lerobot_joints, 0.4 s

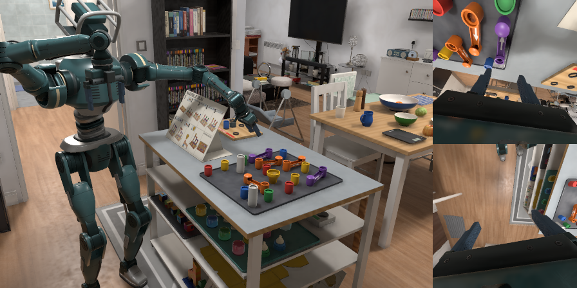R joints 130 39 -106 93 -59 98 -128, 443 -187 431, 0 0 -100, 0 100 0, 110. L joints 82 62 -97 76 55 -76 96, 534 550 155, 17 53 -83, -95 30 0, 56. Torso joints 473. Base. Camera 1546 -837 779, -63 68 -38, 74 68 1
{"right_j1.pos": 129.9, "right_j2.pos": 39.1, "right_j3.pos": -106.3, "right_j4.pos": 93.3, "right_j5.pos": -59.2, "right_j6.pos": 98.3, "right_j7.pos": -127.9, "right_grip.pos": 100, "left_j1.pos": 81.8, "left_j2.pos": 61.7, "left_j3.pos": -96.6, "left_j4.pos": 75.9, "left_j5.pos": 54.6, "left_j6.pos": -76.3, "left_j7.pos": 95.6, "left_grip.pos": 51, "t1.pos": 472.9, "forward.pos": 0.0, "left.pos": 0.0, "turn_left.pos": 0.0}

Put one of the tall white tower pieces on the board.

{"right_j1.pos": 129.7, "right_j2.pos": 39.2, "right_j3.pos": -106.4, "right_j4.pos": 93.6, "right_j5.pos": -59.3, "right_j6.pos": 98.0, "right_j7.pos": -127.8, "right_grip.pos": 100, "left_j1.pos": 81.7, "left_j2.pos": 48.0, "left_j3.pos": -97.9, "left_j4.pos": 77.6, "left_j5.pos": 49.6, "left_j6.pos": -85.6, "left_j7.pos": 108.0, "left_grip.pos": 51, "t1.pos": 475.1, "forward.pos": 0.0, "left.pos": 0.0, "turn_left.pos": 0.0}
